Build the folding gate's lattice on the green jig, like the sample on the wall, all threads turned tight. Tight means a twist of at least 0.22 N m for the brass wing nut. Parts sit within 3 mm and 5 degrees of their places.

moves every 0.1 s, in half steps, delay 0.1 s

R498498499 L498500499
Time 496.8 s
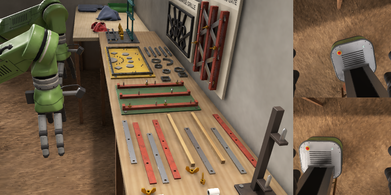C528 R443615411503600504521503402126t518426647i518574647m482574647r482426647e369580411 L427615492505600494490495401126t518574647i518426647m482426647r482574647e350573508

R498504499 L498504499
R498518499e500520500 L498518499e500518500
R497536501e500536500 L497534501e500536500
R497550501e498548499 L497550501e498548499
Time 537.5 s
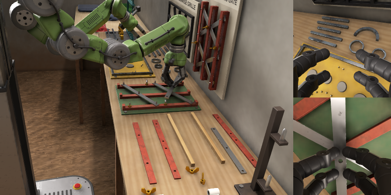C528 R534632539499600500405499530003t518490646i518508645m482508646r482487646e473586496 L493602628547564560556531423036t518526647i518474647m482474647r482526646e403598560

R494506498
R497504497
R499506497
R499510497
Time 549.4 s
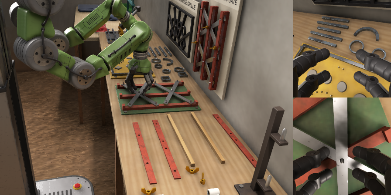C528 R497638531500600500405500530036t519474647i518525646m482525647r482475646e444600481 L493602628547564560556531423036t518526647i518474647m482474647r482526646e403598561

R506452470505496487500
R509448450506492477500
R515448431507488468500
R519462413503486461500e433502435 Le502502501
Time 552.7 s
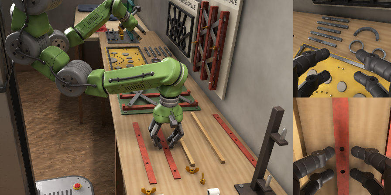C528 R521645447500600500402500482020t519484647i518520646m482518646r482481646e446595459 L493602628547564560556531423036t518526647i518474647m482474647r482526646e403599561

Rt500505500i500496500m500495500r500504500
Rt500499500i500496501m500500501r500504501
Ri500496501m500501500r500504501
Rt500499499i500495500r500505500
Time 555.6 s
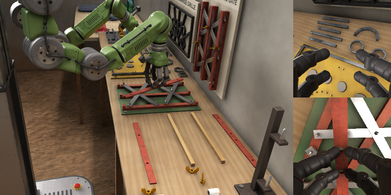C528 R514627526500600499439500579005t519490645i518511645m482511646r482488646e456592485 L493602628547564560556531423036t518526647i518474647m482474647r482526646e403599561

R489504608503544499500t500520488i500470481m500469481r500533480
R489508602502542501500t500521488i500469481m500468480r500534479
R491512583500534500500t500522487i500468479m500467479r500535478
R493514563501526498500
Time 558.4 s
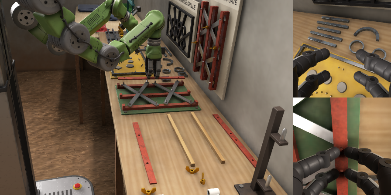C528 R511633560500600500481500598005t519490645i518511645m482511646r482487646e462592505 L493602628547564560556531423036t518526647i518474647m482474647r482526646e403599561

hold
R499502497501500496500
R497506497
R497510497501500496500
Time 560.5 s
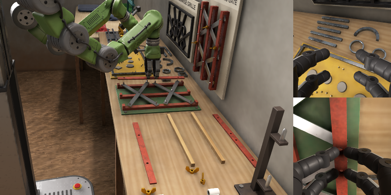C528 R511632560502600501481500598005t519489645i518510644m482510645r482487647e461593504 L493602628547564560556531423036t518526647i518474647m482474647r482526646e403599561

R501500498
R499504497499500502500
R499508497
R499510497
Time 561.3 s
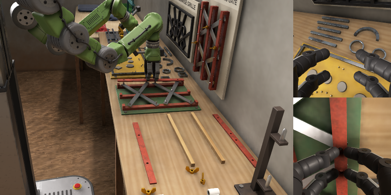C528 R511636560502600500481500598005t519489645i518510644m482510645r482487647e461594504 L493602628547564560556531423036t518526647i518474647m482474647r482526646e403599561

R499508497
hold
hold
hold
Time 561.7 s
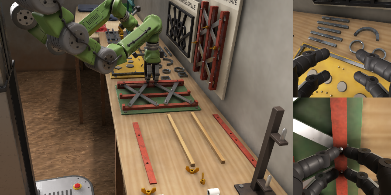C528 R511638560503600500481500598005t519489645i518510644m482510645r482487647e460595503 L493602628547564560556531423036t518526647i518474647m482474647r482526646e403599561

Rt500520489i500472483m500472482r500532480
Rt500506496i500488494m500488493r500516491
R499498497t500490501i500509501m500509500r500495499
R499494497t500484501i500516502m500516501r500487500
R499486497502502501500t500483502i500519502m500519502r500485501
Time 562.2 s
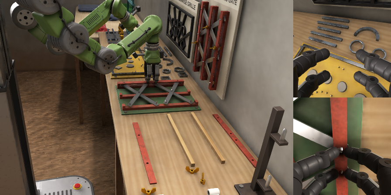C528 R511638560502600500481500598006t519488644i518510644m482511645r482487646e460595503 L493602628547564560556531423036t518526647i518474647m482474647r482526646e403599561

R498478493t500492501i500512501m500512501r500489501
R497466478504508495500i500504501m500504501r500496501
R495456460506514489500r500499500
R493454434510522482500i500499500
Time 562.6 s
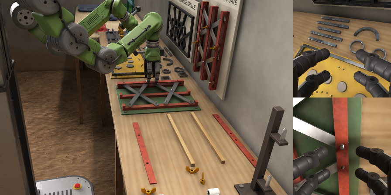C528 R511634558503600502484499599038t519473646i518527646m482527646r482473647e460595502 L493602628547564560556531423036t518526647i518474647m482474647r482526646e403599561

R492456413513530479500
R489466397517538476500
R489478389517542474500
R489488382515542475500
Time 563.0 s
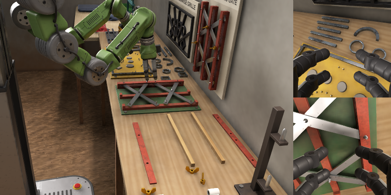C528 R509624540521597510506488599037t519473646i518526646m482527647r482473647e448606486 L493602628547564560556531423036t518526647i518474647m482474647r482526646e403599561

R489494382513542479500
R491496385510542482500
R491498385510544484500
R491500383508544490500
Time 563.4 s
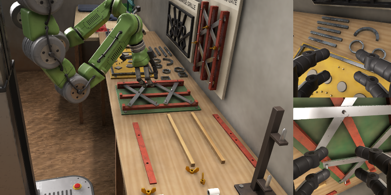C528 R508623520536592511528477593037t519473646i518526646m482527647r482473647e438611474 L493602628547564560556531423036t518526647i518474647m482474647r482526646e403599561

R491500383506544496500
R492502385504544501500
R492502385502544505500
R493504384501544511500
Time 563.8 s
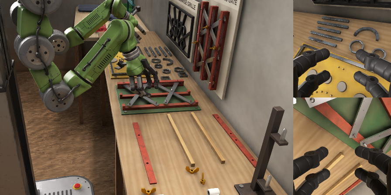C528 R507622496543590504554471579037t519473646i518526646m482527647r482473647e427614464 L493602628547564560556531423036t518526647i518474647m482474647r482526646e403599561

R495506384501544517500
R495508384503544522500
R495510384506544527500
R495514384509544530500
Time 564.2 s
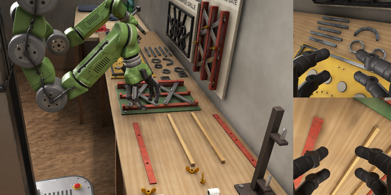C528 R505624470530595495580478556037t519473646i518526646m482527647r482473646e426610463 L493602628547564560556531423036t518526647i518474647m482474647r482526646e403599561

R494520386509542530500
R494532399509538529500
R495544414511532525500
R497550435509524518500
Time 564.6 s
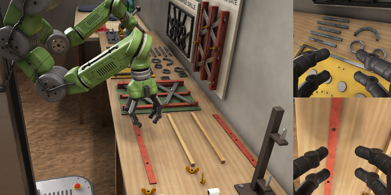C528 R504629449508600497595494530037t519473646i518526646m482527647r482473646e431600461 L493602628547564560556531423036t518526647i518474647m482474647r482526646e403599561

R498548455504516512500
R497536478
R497522490499504502500
R496510499
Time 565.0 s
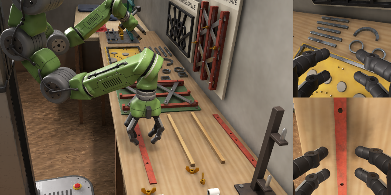C528 R503637441500600500598500520037t519473646i518526646m482527647r482473646e434602460 L494602628547564560556531423036t518526647i518474647m482474647r482526646e403599561

hold
hold
hold
R498510499t500502500i500498500m500496500r500503500
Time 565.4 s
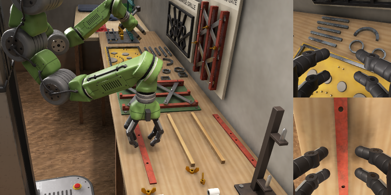C528 R503639441500600500598500520037t519473646i518526646m482527647r482473646e434603460 L493602628547564560556531423036t518526647i518474647m482474647r482526646e403599561

R497520501t500505500i500495500m500494500r500505500
R497526501m500494500
R499526502t500505500i500495500m500494500r500505500e495510502
R500520500t500505500i500495500m500494500r500505500e493504502
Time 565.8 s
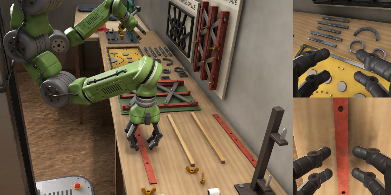C528 R503644441500600500598500519027t519478646i518521646m482520647r482478646e433606460 L493602628547564560556531423036t518526647i518474647m482474647r482526646e403599561

R498512499t500505500i500496500m500494500r500505500
R498506499t500505500i500495500m500494499r500505500
Rt500504500i500495500m500494500r500505500
Rt500502500r500505500
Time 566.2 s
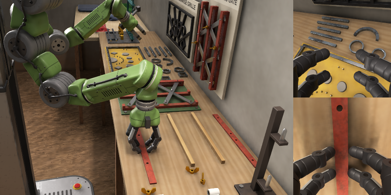C528 R503645441500600500598500520016t519484647i518516646m482515647r482483647e433606460 L493602628547564560556531423036t518526647i518474647m482474647r482526646e403598561

Rt500499500i500495500m500499500r500499500
R496502501i500495500m500500499r500499500
Rt500507497i500493497m500490496r500510496
Rr500512496
Rt500507498i500494497
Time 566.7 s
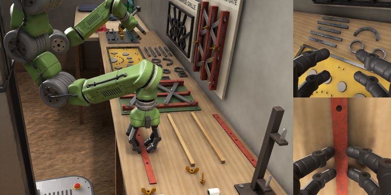C528 R503645441500600500598500519011t519485646i518512646m482512646r482485646e432606460 L493602628547564560556531423036t518526647i518474647m482474647r482526646e403598561

Ri500495498m500493498
Rt500502500i500494498m500491497r500509497
R498496499t500503499i500493497m500490496r500510496
R499484502500498500500t500504499i500491497m500489496r500511496
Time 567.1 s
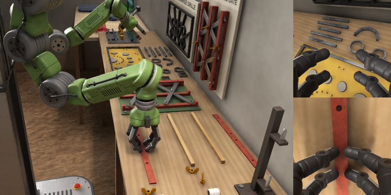C528 R503645441500600500598500519005t519489645i518510645m482511646r482487646e432606460 L493602628547564560556531423036t518526647i518474647m482474647r482526646e403599561

R501462511501494498500t500505498i500490496m500488495r500513495
R502444526501488498500t500506497i500489495m500487494r500514494
R503436547500478500500t500507496i500488494m500486493r500516493
R505436565500468500500t500508496i500487493m500484492r500517492
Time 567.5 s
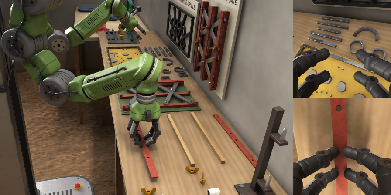C528 R504639443501600500597499524005t519489645i518510645m482510646r482487646e433603460 L494602628547564561556531423036t518526647i518474647m482474647r482526646e403598561

R509450585500458500500t500509496i500486493m500483492r500519492
R511466597500452500500t500510495i500484492m500482491r500520491
R513478606502450501500t500511495i500483492m500481490r500521490
R512484608502450501500t500512494i500482491m500480489r500522489
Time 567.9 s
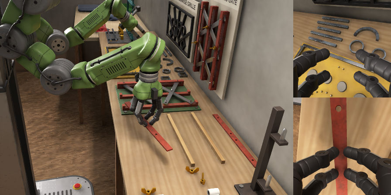C528 R506628462500600499585500553005t519489645i518510645m482510646r482487646e435594463 L493602628547564561556531423036t518526647i518474647m482474647r482526646e403598561

R512490608502448501500t500513494i500481490m500478488r500524488
R512494608502448501500t500514493i500480489r500525487
R514494608503448499500i500479489m500476487r500526487
R514496608501448498500t500515493i500477488m500475486r500527486
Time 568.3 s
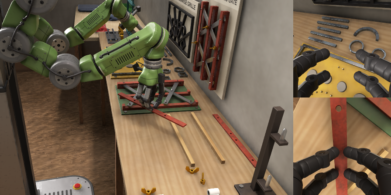C528 R509627482500600500564501577005t519489645i518510645m482510646r482487646e439592466 L493602628547564561556531423036t518526647i518474647m482474647r482526646e403598561

R514496608501448498500t500516492i500476487m500474485r500528485
R514498608502448501500t500517491i500475486m500473484r500529484
R514500608502448501500t500518491i500474485m500472483r500530483
R513502606503448499500t500519490i500473484m500471482r500531482
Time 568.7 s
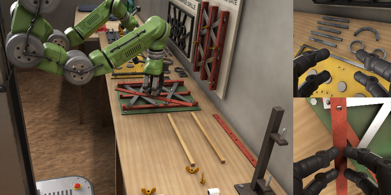C528 R512627504500600499532501595005t519489645i518510645m482510646r482486646e446591473 L493602628547564560556531423036t518526647i518474647m482474647r482526646e403598561

R513506604503450499500t500519489i500472483m500470481r500533481
R513508597503452499500t500520489i500471482m500469480r500534480
R510512582503460499500t500521488i500470481m500468479r500535479
R507514561503470499500t500522488i500469480m500467478r500536478
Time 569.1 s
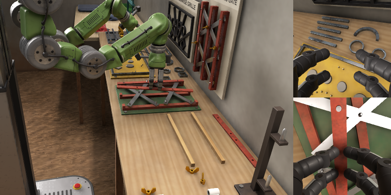C528 R515629525500600499497501600005t519489645i518510645m482510646r482487646e454590484 L493602628547564560556531423036t518526647i518474647m482474647r482526646e403598561

R504514537503482499500
R502510518503490499500
R501504504
Re495456496
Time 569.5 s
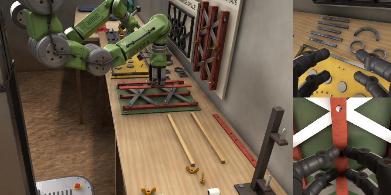C528 R516632535500600500481500598005t519489645i518510645m482510646r482487646e457590489 L493602628547564560556531423036t518526647i518474647m482474647r482526646e403598561

Re495454496
Re495454496
hold
hold
R500500500
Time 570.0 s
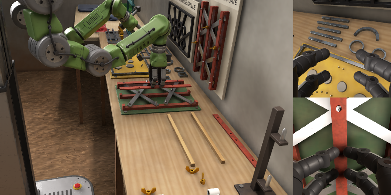C528 R516632535500600500481500598005t519489645i518510645m482510646r482487646e457590489 L493602628547564560556531423036t518526647i518474647m482474647r482526646e403598561

R501504503
R499506502
R498506499
R498508499
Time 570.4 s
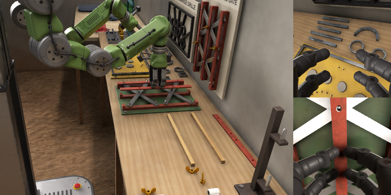C528 R516634535500600500481500598005t519489645i518510645m482510646r482487646e457591489 L493602628547564560556531423036t518526647i518474647m482474647r482526646e403598561

R499508497
R499510497
R497516497
R497520497
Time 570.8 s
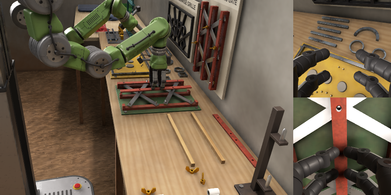C528 R517635535501600501481500598005t519489645i518510645m482510646r482486646e457592489 L493602628547564560556531423036t518526647i518474647m482474647r482526646e403598561

R497524497
hold
hold
R497514497
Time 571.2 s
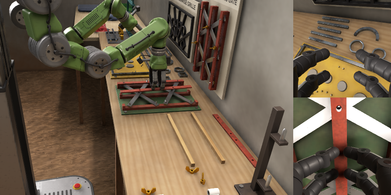C528 R517635535502600501481499598005t519489645i518510645m482510646r482486646e457592489 L493601628547564560556531423036t518526647i518474647m482474647r482526646e403598561

R497502497
R497490497
R496482499
R496482499
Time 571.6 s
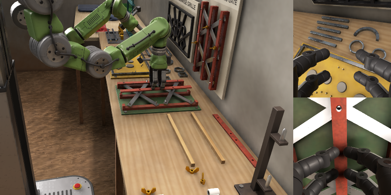C528 R517634535501600500481500598005t519489645i518510645m482510646r482486646e457592489 L494602628547565560556531423036t518526647i518474647m482474647r482526646e403599561

hold
R497494497
hold
hold
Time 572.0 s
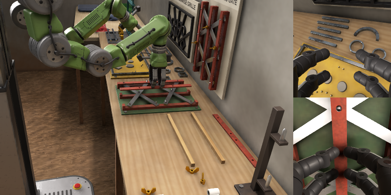C528 R516632535500600500481500598005t519489645i518510645m482510646r482486646e458591489 L493602628547564560556531423036t518526647i518474647m482474647r482526646e403598561

R498502499499500502500
R496504499
R497508497499500502500
R499508497
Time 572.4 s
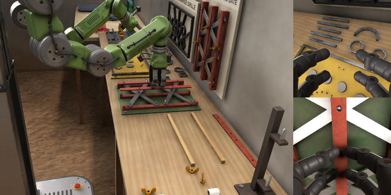C528 R516634535499600500481500598005t519489645i518510645m482510646r482486646e458591489 L493602628547564560556531423036t518526647i518474647m482474647r482526646e403598561

R499510497
R498512499
R498514499
R498512499
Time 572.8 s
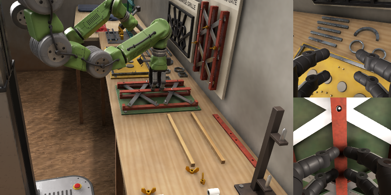C528 R516637535499600500481500598005t519489645i518510645m482510646r482486646e458592489 L493602628547564560556531423036t518526647i518474647m482474647r482526646e403598561

R499506497
hold
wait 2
Rt500519489i500472482m500470481r500532480
Rt500507496i500488493m500487492r500517491
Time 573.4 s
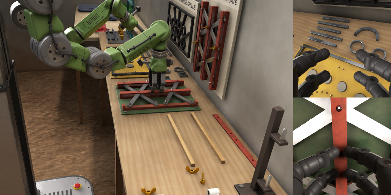C528 R516638535499600500481500598005t519489645i518510645m482510646r482486646e458593489 L493602628547564560556531423036t518526647i518474647m482474647r482526646e403598561

Rt500492501i500508500m500507500r500496499
R499496497t500486501i500515501m500515501r500489500
R501488498t500484502i500518502m500518502r500486501
R501480496501498496500t500492501i500511502m500512501r500490501
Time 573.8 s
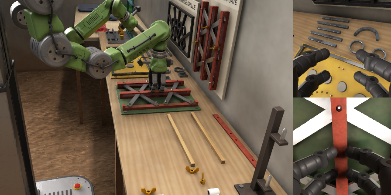C528 R516638535499600500481500598016t519483646i518515645m482515645r482484645e458593489 L493602628547564560556531423036t518526647i518474647m482474647r482526646e403598561

R506466487502498488500i500504501m500504501r500496501
R512458479505498480500
R524454468506498470500i500499500m500499500
R533458458507498460500r500501500
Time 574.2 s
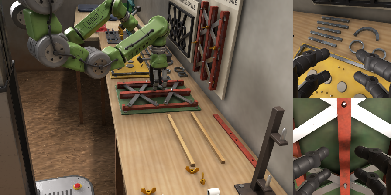C528 R518632533506600501480500598035t519475647i518526647m482526647r482474647e456593487 L493602628547564560556531423036t518526647i518474647m482474647r482526646e403598561

R541470448504498451500
R545482441502498444500
R548490438500496443500
R554494436496498444500
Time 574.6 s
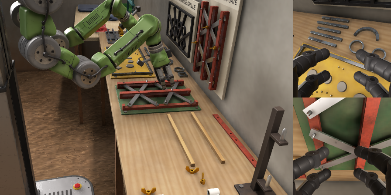C528 R528625522543590505479504598035t519475647i518525647m482525647r482475647e444602476 L493602628547564560556531423036t518526647i518474647m482474647r482526646e403598561

R559498431490500448500
R565500427486500453500
R568500424486500461500
R571504423482502471500
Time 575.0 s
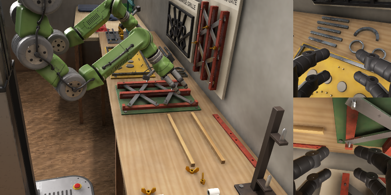C528 R542623508570571501481518597035t519475647i518525647m482525647r482475647e436608470 L493602628547564560556531423036t518526647i518474647m482474647r482526646e403598561

R573504421482502483500
R575506422482502496500
R576506420485502512500
R576508420488502523500
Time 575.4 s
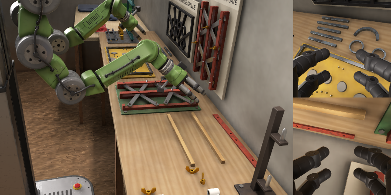C528 R557624492576564492484530594035t519475647i518525647m482525647r482475647e443607470 L493602628547564560556531423036t518526647i518474647m482474647r482526646e403598561

R576508420493500533500
R575514422497498539500
R569522428501496540500
R559532438504496539500
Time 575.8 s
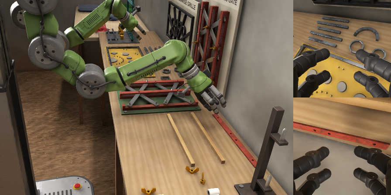C528 R572628476559580490476529592035t519475647i518525647m482525647r482475647e465598469 L493602628547564560556531423036t518526647i518474647m482474647r482526646e403598561

R541538453505498534500
R528536467505498523500
R512530483502498511500
R503518492
